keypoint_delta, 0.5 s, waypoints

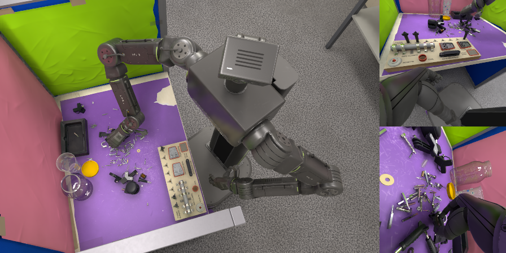R -299 1360 448, -40 88 26, -54 0 -84, 10, tips 13 23 104, 13 55 105, 5 37 62, -8 33 55, -17 33 50. L 190 1343 303, 8 73 68, 88 -38 30, 81, tips 13 10 103, 18 -89 104, 3 -90 105, -11 -90 102, -24 -88 86. Base. Camera 1385, 4 93 36, 100 -4 0

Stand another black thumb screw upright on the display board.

R501512499500497507495497499t500499500i500502500m500500500r500500500l500500500 L500500500 B500500500
